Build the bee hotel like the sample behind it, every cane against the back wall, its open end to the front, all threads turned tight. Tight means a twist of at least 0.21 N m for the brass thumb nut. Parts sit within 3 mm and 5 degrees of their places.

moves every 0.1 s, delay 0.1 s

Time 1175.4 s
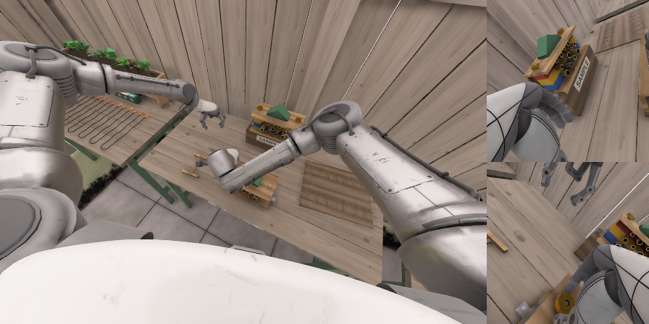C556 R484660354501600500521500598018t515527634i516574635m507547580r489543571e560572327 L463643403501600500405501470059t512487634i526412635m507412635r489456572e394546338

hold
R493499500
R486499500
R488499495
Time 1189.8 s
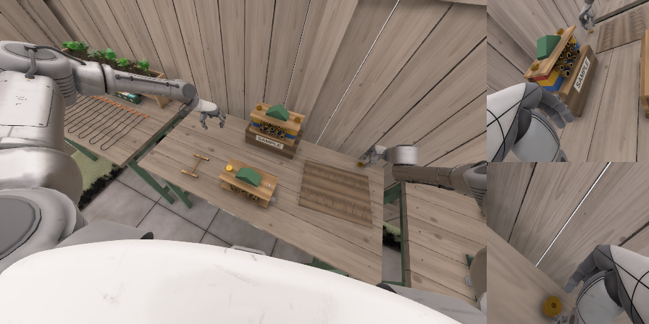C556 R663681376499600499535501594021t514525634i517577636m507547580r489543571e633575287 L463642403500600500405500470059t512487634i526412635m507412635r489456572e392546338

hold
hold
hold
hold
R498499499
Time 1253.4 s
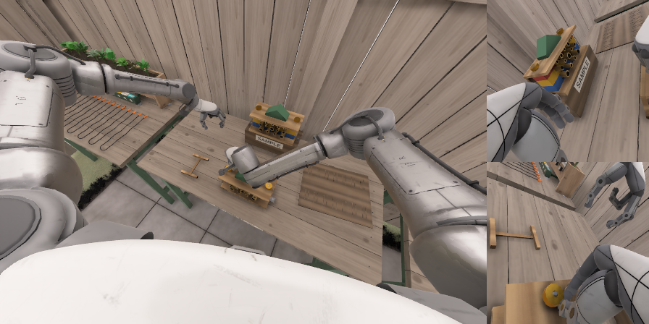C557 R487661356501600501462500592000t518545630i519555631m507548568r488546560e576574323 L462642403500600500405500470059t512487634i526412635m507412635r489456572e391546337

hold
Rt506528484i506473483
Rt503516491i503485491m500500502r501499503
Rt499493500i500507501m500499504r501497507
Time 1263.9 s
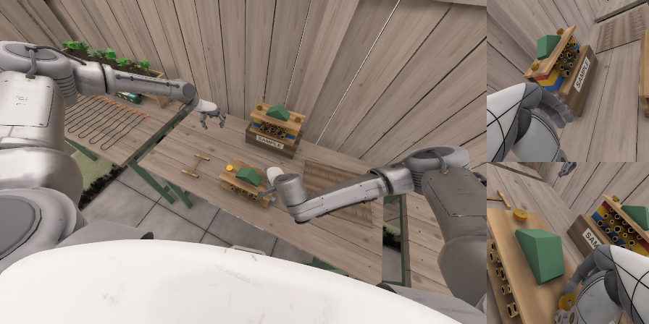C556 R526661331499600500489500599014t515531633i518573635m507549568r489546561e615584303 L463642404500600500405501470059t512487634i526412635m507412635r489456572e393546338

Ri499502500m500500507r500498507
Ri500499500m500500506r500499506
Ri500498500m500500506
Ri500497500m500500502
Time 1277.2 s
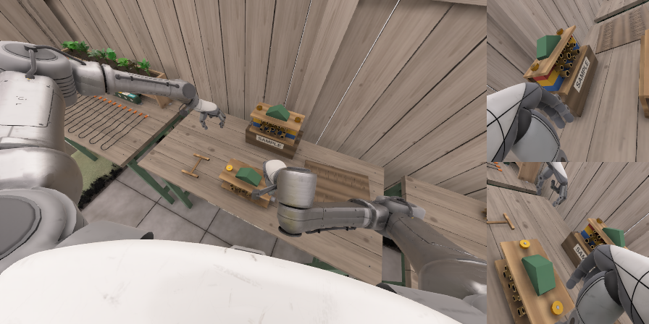C556 R521631319499600499490500600035t513516634i516586635m507547580r489543571e604615284 L463642404500600500405501470059t512487634i526412635m507412635r489456572e393546339

R498493493500501499500e455541463
Re457533466
Re460527467
Re460523468
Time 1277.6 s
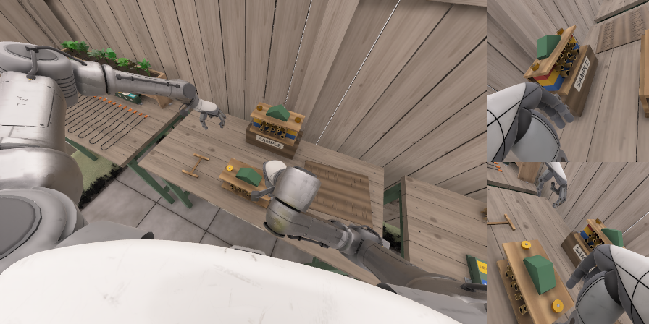C556 R521629317499600499491501600035t513516634i516586635m507547580r489543571e587634268 L463643404501600500405501470059t512487634i526412635m507412635r489456572e393546339

Re457520468
R496495496502499500500t500498500i500502500e428520456
R494489490501499500500e400514448
R495487486t500498500i500502500e415504463
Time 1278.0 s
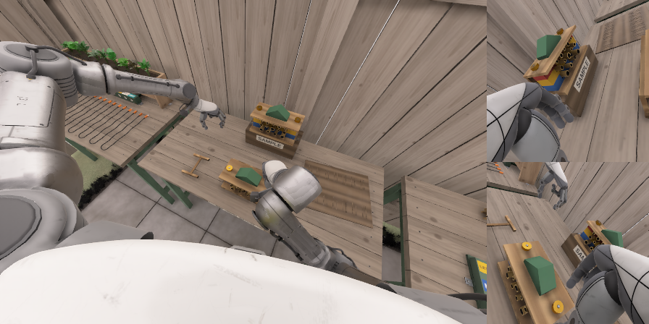C556 R519628317498600500490500600036t513515634i516587635m507547580r489543571e565643253 L463642404500600500405500470059t512487634i526412635m507412635r489456572e393546338

R497490490e459498486
R500496496
hold
hold
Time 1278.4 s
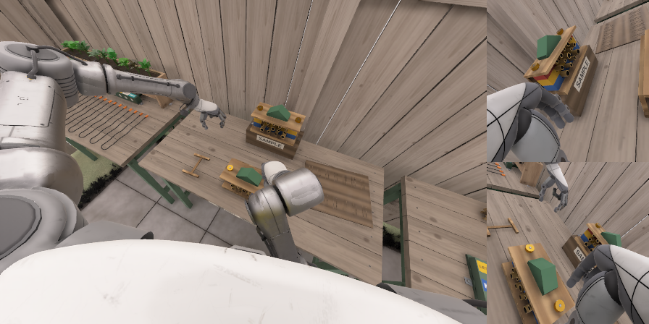C556 R519625314499600500490500600038t512514634i516588635m507547580r489543571e544643243 L464642404501600500405501470059t512487634i526412635m507412635r489456572e394546339

hold
Lt500502501i499497501m499504499
Lt498509501i496489501m498522489
Lt497517501i494483501m499537469
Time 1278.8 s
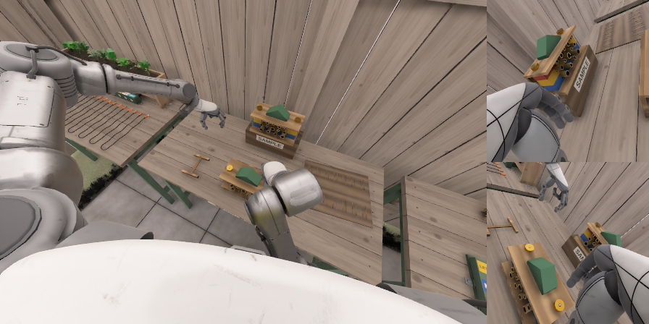C556 R519625314499600500490500600038t512514634i516588635m507547580r489543571e544643243 L463642404500600500405501470060t512488634i526410636m506414634r489456572e393546339

Lt497520499i492482499m500535453
Lt498515498i494487498m502520461
hold
Lm501502493
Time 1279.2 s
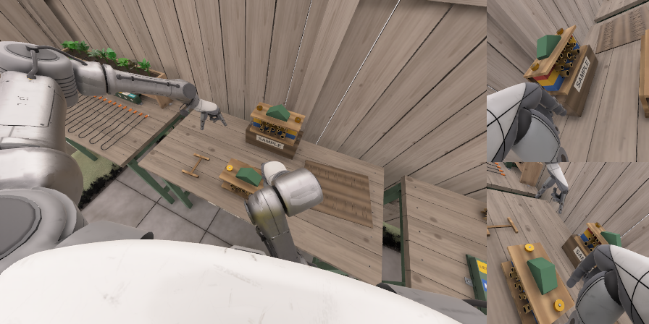C556 R519625314499600500490500600038t512514634i516588635m507547580r489543571e544643243 L463642404500600500405500470071t509508634i517390635m506453587r489456572e393546339

Lm500500495
hold
hold
hold
hold
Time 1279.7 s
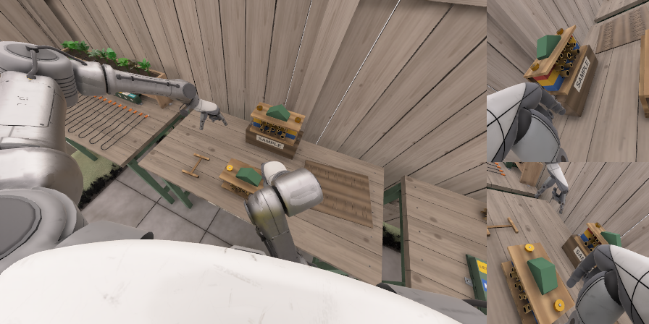C556 R519625314499600500490500600038t512514634i516588635m507547580r489543571e544643243 L463642404500600500405501470073t509510633i517388634m507453581r489456572e393546339

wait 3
R503500499 L501499497t500498501i499503501
R513503502500499500500e521502506 L504501491500496501500t500497501i499502501
R524507505500497500500e535503506 L507502484500491501500t501496501i500505501
R531509507500496500500e534503501 L509502483500490500500
R532508506500496500500 L506501486501491500500t500497500e510477504
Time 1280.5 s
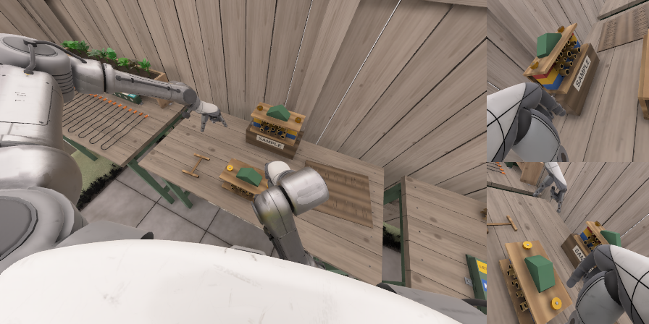C556 R524627315500600499488500599038t512514634i516588635m507547580r489543571e552644244 L465643401500600500407500464069t509507634i516392635m507453581r489456572e395542339

R530508506501496500500e519501493 L505501487501493500500t500495501i500501500m500500499r500500499e507486503
R533510508501496500500e514501489 L508503480499493499500t500500499i500494498r500501500e485516492
R540513510501495499500e526500489 L509504476499491499500t500498499i499496498r500501500e468542482
R546515511501494499500e554497492 L507504477500489500500t500499499r500500501e468547479
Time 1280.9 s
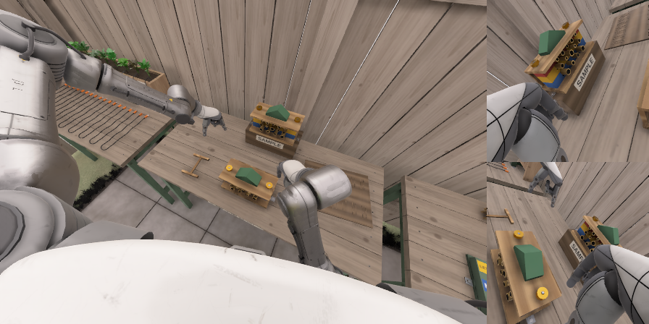C556 R536631319499600500482500598038t512514634i516588635m507547580r489543571e559645241 L466644395500600500411500454060t510503635i517400637m507453580r489456571e393538339

R549515511501494500500e563493492 L508503480501488500500t501496500i500497498m500500501e478540483
R551515511500494500500e553491490 L511503480501488500500t501494500i500500498r500499500
R550515511500494500500e539491489 L511503480500488499500t501494500i500502498
R543514511501495500500 L508503479500488499500t501495500i500494498
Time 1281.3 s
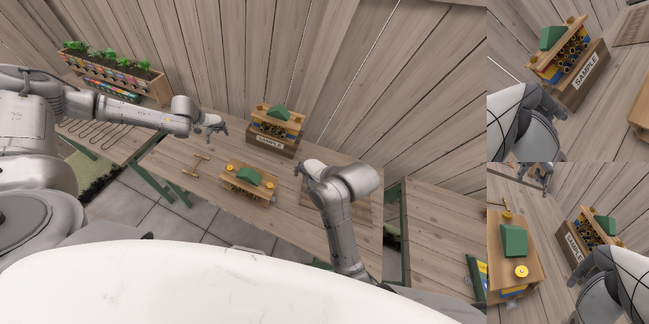C556 R556637324500600499474501596038t512513634i516588635m507547580r489543571e581643237 L470646387499600500420499440058t510500634i516399637m507453580r489457572e383554331

R535511509501496500500 L507504479500489500500t500496500i500495499
R522507505501497500500 L508504479500489500500t501488500i501507501m500500498r500500498
R510502501 L509504479500489500500t500498500i500503500m500500499r500501500
L508504480501489500500t501497500i500504500
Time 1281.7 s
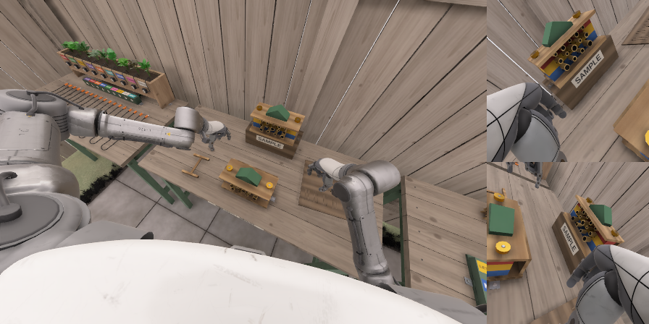C556 R570642328500600500467500594038t512513634i516588635m507547580r489543571e591640234 L473648379500600500431499427052t511493634i516397636m507453580r489456571e380564327

L508503479500489500500t500497500i499503499m500500501r500500501
L509504479500489500500i500508499
R500500499 L509504480500489500500i500510500
L509504479500488500500t500497500i500510500
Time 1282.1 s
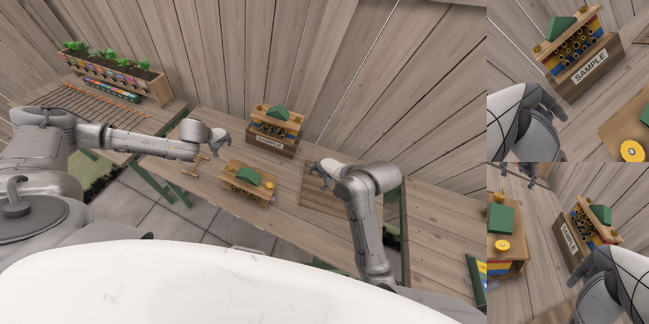C556 R571642328500600500467500594038t512513634i516588635m507547580r489543571e592640234 L477650371500600500444500417042t512488634i516405635m507453580r489457571e381573325

L508503479500488500500t501497500i500506500
L508503479500489501500t501494500i500505500
L508503480500489501500t501492500i500505500
L509504479500489500500t501492500i500505500e513519501
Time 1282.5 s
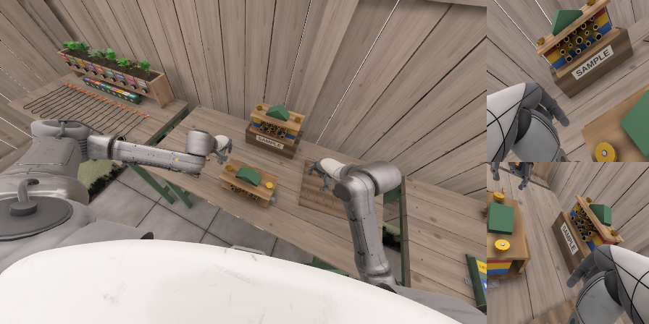C556 R571643328500600500467500594038t512513634i516588635m507547580r489543571e592640234 L480651363500600500459500409034t513484634i516414635m507453580r489456571e383581324

L509504479500489500500t501494500i500505500e514519501
L506502485500492500500t500499500i500505500
L503501493t500499500i500505500
Lt500496499i501506499m500500499r500500499
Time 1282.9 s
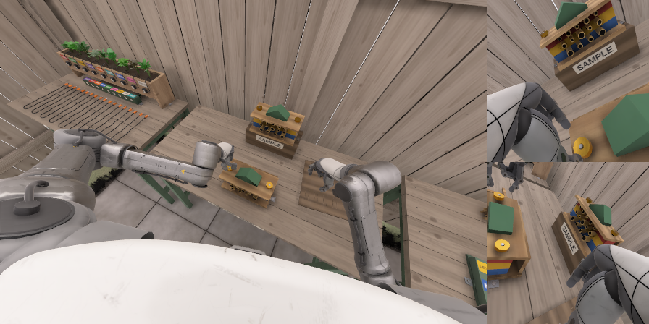C556 R570642328500600500467500594038t512513634i516588635m507547580r489543571e591640234 L483653355500600500473500404023t514476634i516420635m507453580r489456571e388589324

R500499499 Lt500501500i500501500m500499500r500501500
L500499499t500501500i500501500r500501500
Lt500493499i500508499m500500499r500500499
Lt500499500i499500500m500500501r500499500
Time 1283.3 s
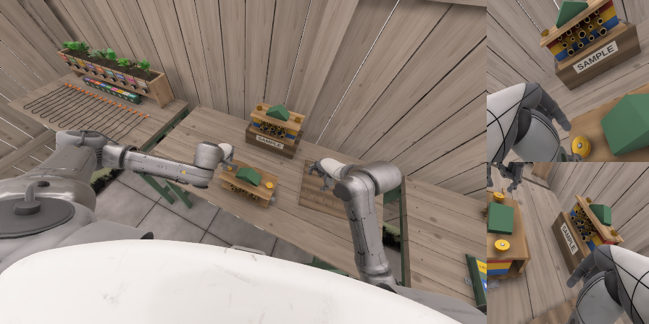C556 R571642328500600500467500594038t512513634i516588635m507547580r489543571e592640234 L483653355500600500473500404022t514476634i517423635m507453580r489457571e388589324

L501499498t500501500
Lt499504501m500500501r500500501
Li500498500
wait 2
L500502500500496501500
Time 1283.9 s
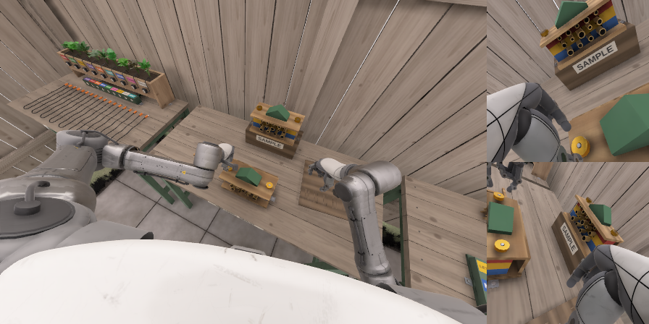C556 R571642328500600500467500594038t512513634i516588635m507547580r489543571e592640234 L483653355500600500473500404021t514476634i516423635m507453580r489457571e388589324

L500506500500493501500
L500510500501490500500
L500512500501490500500
L500514499500493500500
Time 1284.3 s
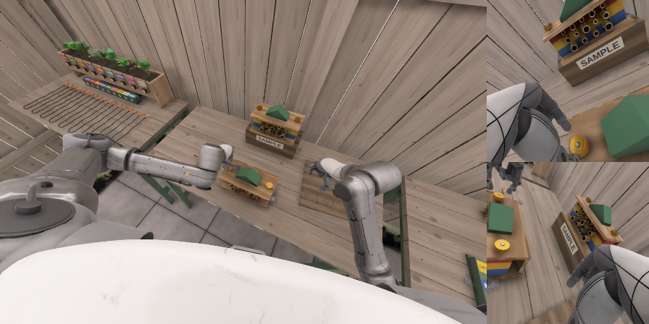C556 R571642328500600500467500594038t512513634i516588635m507547580r489543571e591640234 L483655355500600500482500402021t514476634i516423635m507453580r489457571e390593323

L500513499
L500509499500499500500
hold
hold
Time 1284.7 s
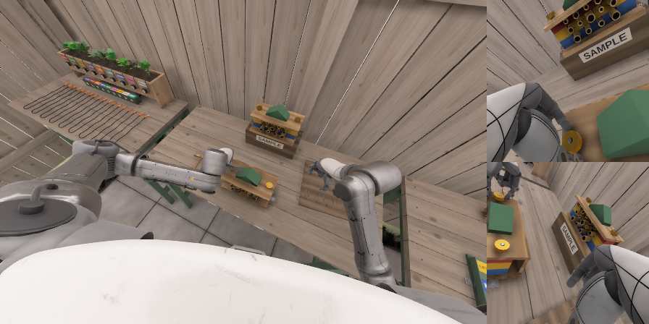C556 R571642328500600500467500594038t512513634i516588635m507547580r489543571e591640234 L483661355500600500488500401021t514476634i516423635m507453580r489457571e393597322

Lt501497500i500501500
Lt501494500i500504500
hold
Lt501495500i500504500
Lt500501500i500504500
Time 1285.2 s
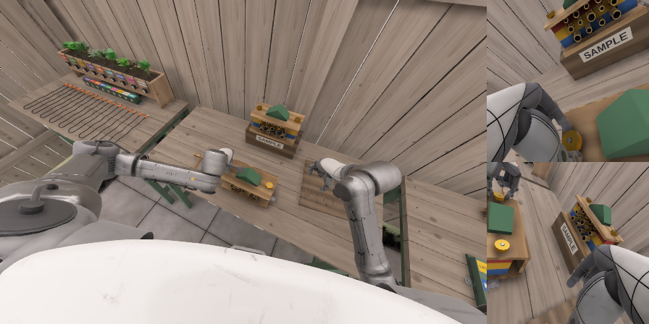C556 R571642328500600500467500594038t512513634i516588635m507547580r489543571e591640234 L483661355500600500488500401016t515471634i517426635m507453580r489457571e393597322

Lt500501500i500504500
Li500504500
Lt500498500i500501500
Lt502482495i502515495m500500498r500500498
Lt504466487i505530487m500500496r500500497
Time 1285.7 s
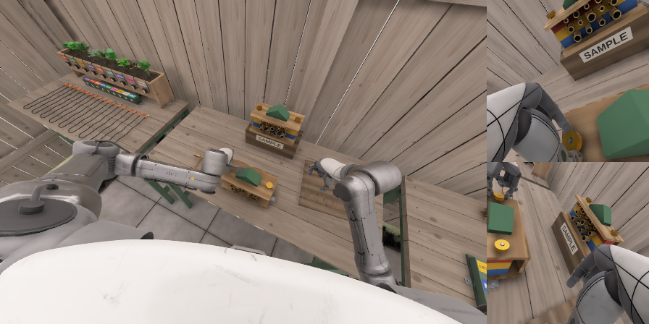C556 R571642328500600500467500594038t512513634i516588635m507547580r489543571e591640234 L483661355500600500488500401014t515472634i517430636m507453580r489457571e393597322

Lt505457480i507540479r500500497
Lt505458481m500500497r500500497
Lt505459480i506539479m500500497r500500497
Lt505459480m500500497r500500497
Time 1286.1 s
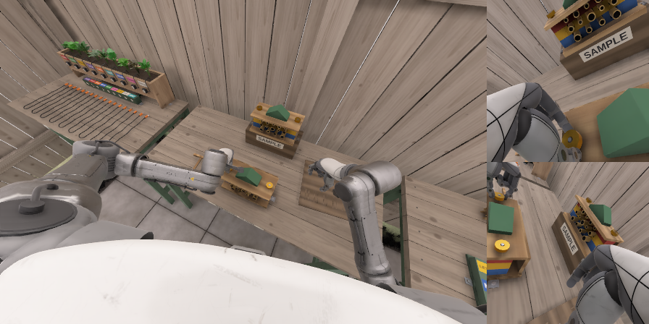C556 R571642328500600500467500594038t512513634i516588635m507547580r489543571e592640234 L483661355500600500488500401010t515468634i518431635m507453576r489457568e393597322

Lt505459480m500500497r500500497
L500499499501501500500t505459481m500500497r500499497
L500499499501508500500t505459481m500500497r500499497e495490503
L500499499500516500500t505459480m500500497r500499497
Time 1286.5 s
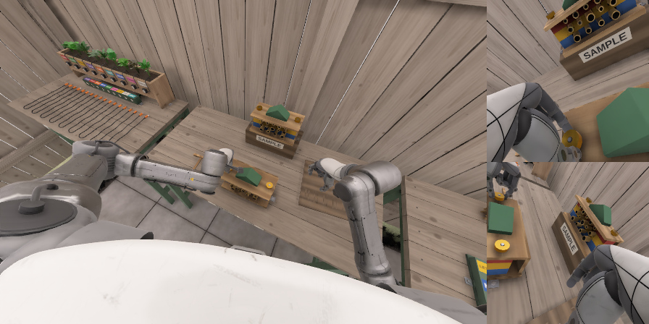C556 R571642328500600500467500594038t512513634i516588635m507547580r489543571e592640234 L483661355500600501486500401010t516468634i517431635m507453572r489456564e392597322

L500499500499520500500t505459480m500500497
L500499500500521500500t505460481m500499497r500499498
L500498500500521500500t505460481i508540479
L500498500500520500500t505460481m500499499r500498499
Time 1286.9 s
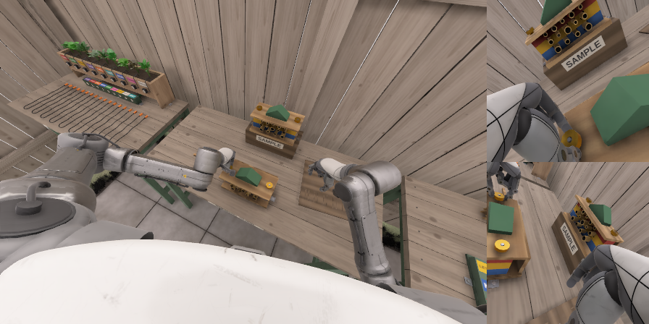C556 R571642328500600500467500594038t512513634i516588635m507547580r489543571e592640234 L483661355499600501460500408010t516468634i516431635m507452568r489455561e388591323

L500499500500514499500t505460481
Lt505460481
Lt505460481
Lt504460481
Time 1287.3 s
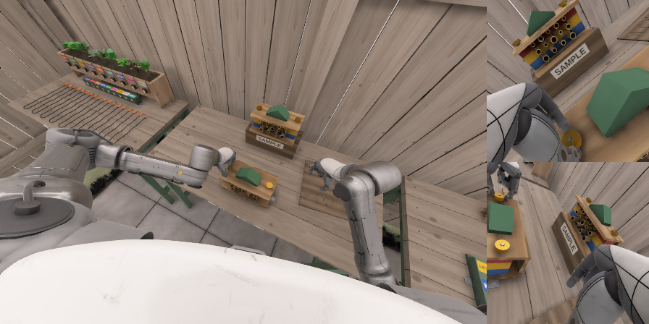C556 R571642328500600500467500594038t512513634i516588635m507547580r489543571e592640234 L483661355500600500447500415010t516468634i516431635m507452568r489453560e385587323

L501499500500503500500t504460481
L501499500500510500500t504460481
L500499500500517500500t504460481e496481507
L500499500500521500500t504460481
L500498501500521500500t504460481
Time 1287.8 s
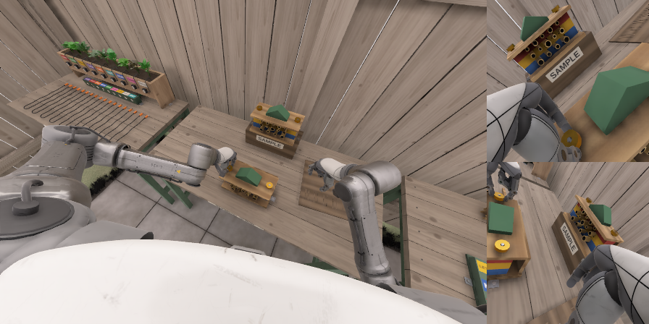C556 R571642328500600500467500594038t512513634i516588635m507547580r489543571e592640234 L483661355500600500438500421010t516468634i516430635m507452568r489453560e384583324

L500498501500514500500t504460481
Lt504460481
L501499500500503500500t504460481
Lt504460481
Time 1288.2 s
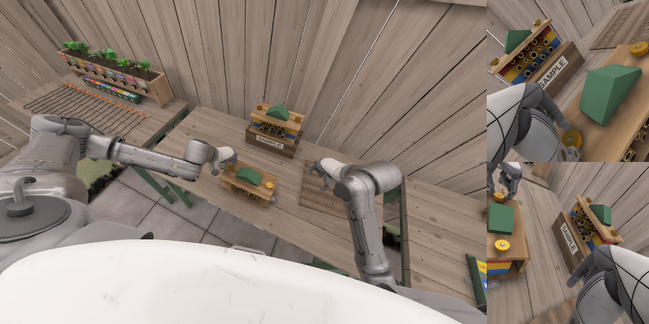C556 R571642328500600500467500594038t512513634i516588635m507547580r489543571e592640234 L483661355500600500425500434011t516468634i516430635m507452568r489453560e383578325

L500499499500500500500t504460481
Lt504460481
Lt503461481
Lt503461481
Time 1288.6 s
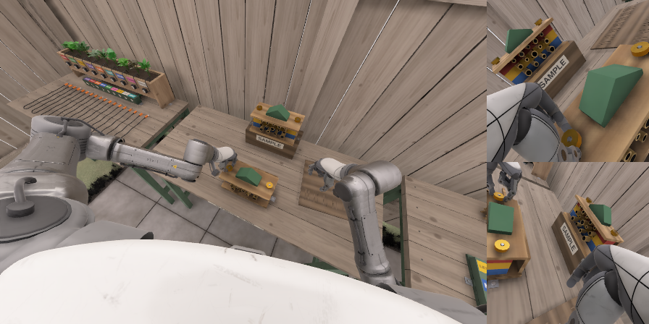C556 R571642328500600500467500594038t512513634i516588635m507547580r489543571e592640234 L483661355500600500426500432010t516467633i516430635m507452568r489453560e383579325

L500499499500500500500t503461481
Lt503461481i508542478
Lt503461482
Lt503461482
Lt503463484i508540480
Lt501481494i504521493
Lt500501500i500501500
Li500499500
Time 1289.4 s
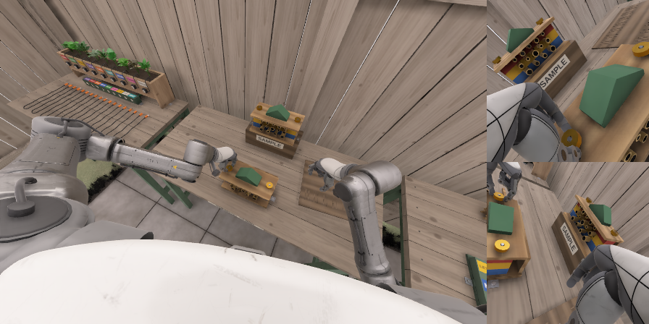C556 R571642328500600500467500594038t512513634i516588635m507547580r489543571e592640234 L483661355500600500427500432011t516468634i516430635m507452568r489453560e383579325

Li500499500
Lt500500499
Li500499500
Lt499503500i500496500
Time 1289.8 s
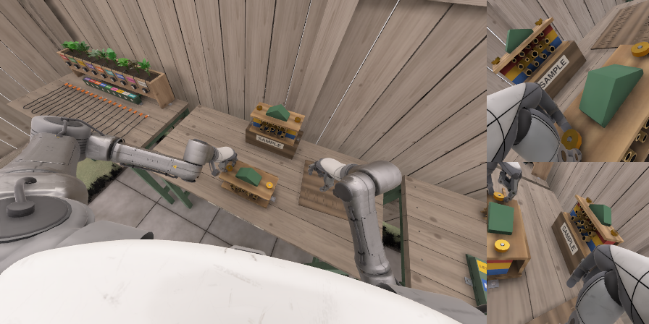C556 R571642328500600500467500594038t512513634i516588635m507547580r489543571e592640234 L483661355500600500426500432015t515470633i516427635m507452568r489453560e383579325

hold
Lt499503500
Li501500500m500500501r500501501
Lt499502500i500501500m500501505r500502504
Lm500501506r500502505
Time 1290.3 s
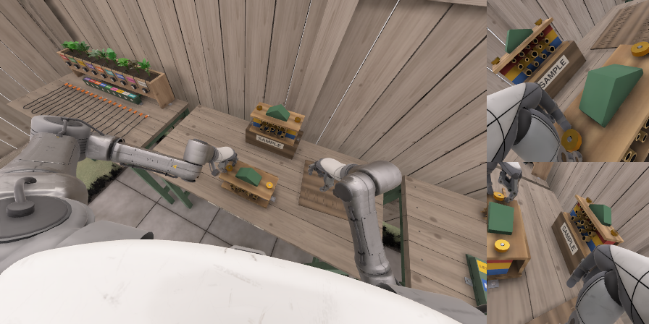C556 R571642328500600500467500594038t512513634i516588635m507547580r489543571e592640234 L483661355500600500426500432020t515473633i516423635m507452568r489453560e383579325

Li500501500m500500506r500501506
Lm500500506r500501506
Lm500500502r500501505
Lm500500502
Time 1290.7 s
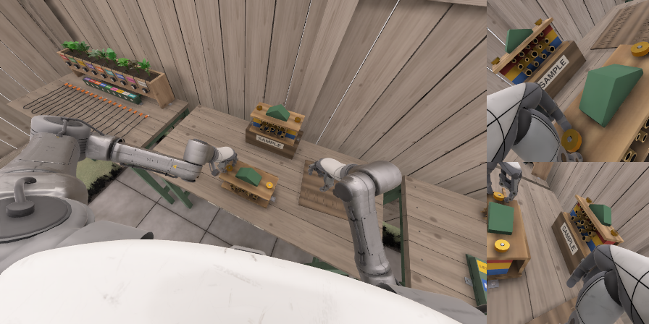C556 R571642328500600500467500594038t512513634i516588635m507547580r489543571e592640234 L483661355500600500426500433020t514475634i516424635m507453575r489456567e383579325

Lm500500502r500500502
Lr500500501
Lm499500502
Lm499500502
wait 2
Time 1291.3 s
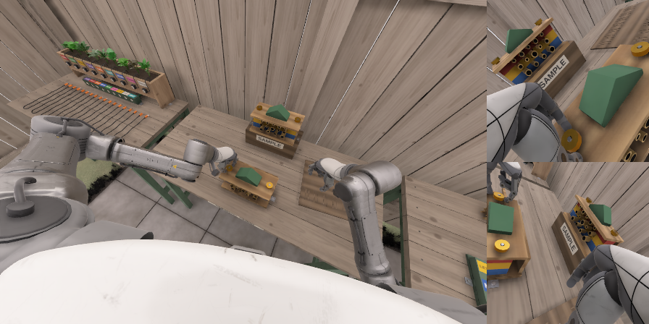C556 R571642328500600500467500594038t512513634i516588635m507547580r489543571e592640234 L483661355500600500426500432020t514475634i516424635m506453579r489456571e383579325

Lm500500501
hold
hold
hold
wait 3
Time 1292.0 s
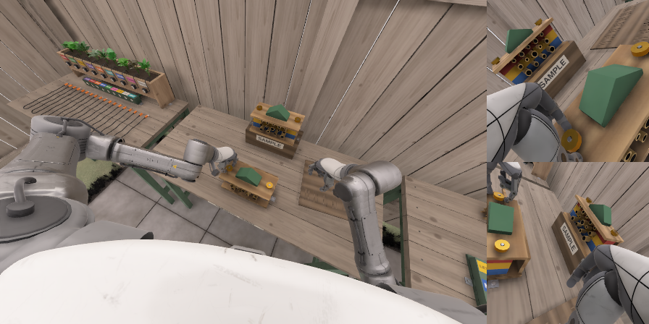C556 R571642328500600500467500594038t512513634i516588635m507547580r489543571e592640234 L483661355500600500426500432020t514475634i517424635m506453580r489456571e383579325

hold
hold
hold
hold
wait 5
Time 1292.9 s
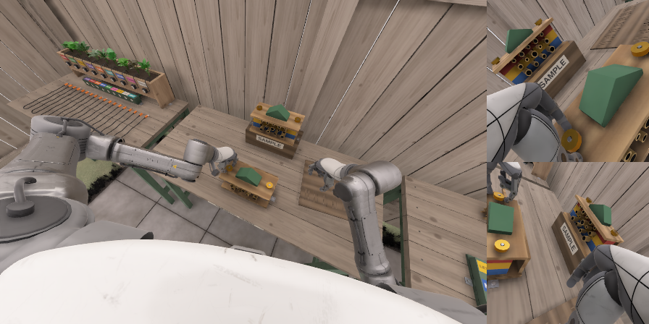C556 R571642328500600500467500594038t512513634i516588635m507547580r489543571e592640234 L483661355500600500426500432020t514475634i517424635m506453580r489456571e383579325

hold
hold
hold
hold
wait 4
